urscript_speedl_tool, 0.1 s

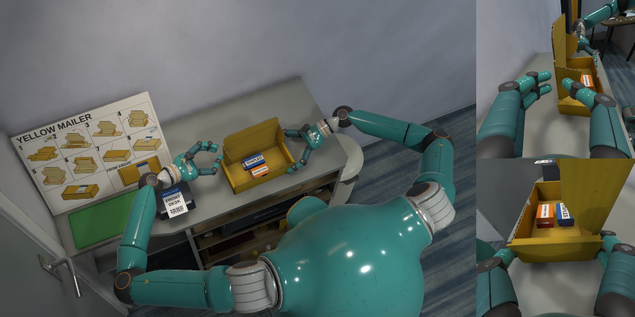R 96 1450 793, -84 40 -37, -40 -1 92, 104, tips 0 -60 146, 12 60 147, -12 61 147. L -118 1346 747, 78 26 57, 54 20 -82, 15, tips 0 19 144, 12 -14 145, -12 -13 145. Base. Camera 2332, -3 88 47, 100 4 0

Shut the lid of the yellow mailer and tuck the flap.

speedl(in_tool([0.000, 0.000, 0.000, 0.00, 0.00, 0.00]), a=5) # right
rq_move(75) # right
set_thumb([0.000, 0.000, 0.000]) # right
set_index([0.000, 0.000, 0.000]) # right
set_middle([0.000, 0.000, 0.000]) # right
speedl(in_tool([0.141, -0.004, -0.012, -0.18, -0.26, -0.14]), a=5) # left
rq_move(173) # left
set_thumb([0.000, 0.000, 0.000]) # left
set_index([0.000, 0.000, 0.000]) # left
set_middle([0.000, 0.000, 0.000]) # left
set_base([0.000, 0.000, 0.00])
